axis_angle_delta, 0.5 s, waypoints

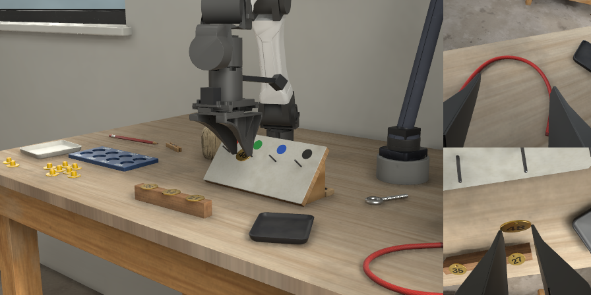R 331 -85 95, 6 6 -100, -26 97 4, 31. L 286 341 116, 82 -31 -48, -33 -94 5, 75. Camera 1005 806 361, -56 -80 -23, -81 58 -2

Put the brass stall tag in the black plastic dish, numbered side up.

right position: 3.9 15.3 -2.0; rotation: 0.24 -0.97 0.05 30.1; gripper: 2.8
